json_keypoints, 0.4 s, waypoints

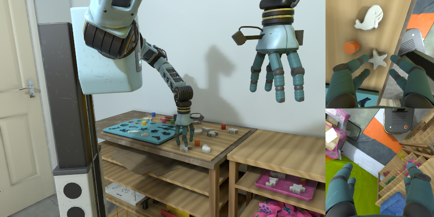R 412 -292 361, 0 0 -100, 0 100 0, 112, tips 19 -66 131, 19 66 131, -19 66 131, -19 -66 131. L 284 257 52, 1 0 -100, -48 -88 0, 44, tips 18 30 131, 19 -30 131, -19 -30 131, -19 30 131. Base. Camera 153 -816 452, 3 97 -22, 100 -4 -4
{"right": {"points": [412.1, -292.0, 481.1, 412.1, -357.9, 361.1, 412.1, -226.2, 361.0], "thumb": [18.6, -65.9, 131.1], "index": [18.6, 65.7, 131.2], "middle": [-18.6, 65.7, 131.2], "ring": [-18.6, -65.7, 131.2]}, "left": {"points": [282.8, 256.9, 172.2, 268.1, 229.0, 52.0, 299.1, 285.3, 52.3], "thumb": [18.4, 30.0, 130.7], "index": [18.6, -30.4, 130.8], "middle": [-18.6, -30.2, 130.6], "ring": [-18.6, 30.0, 130.6]}, "base": [0.0, 0.0, 0.000]}

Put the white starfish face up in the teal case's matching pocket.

{"right": {"points": [412.1, -291.8, 481.1, 412.2, -357.9, 361.2, 412.1, -226.2, 361.0]}, "left": {"points": [282.5, 257.0, 151.9, 270.6, 233.4, 31.8, 296.2, 280.7, 32.0], "thumb": [18.4, 25.0, 130.7], "index": [18.6, -22.4, 130.8], "middle": [-18.6, -22.7, 130.6], "ring": [-18.6, 23.0, 130.6]}, "base": [-0.1, -0.2, 0.000]}
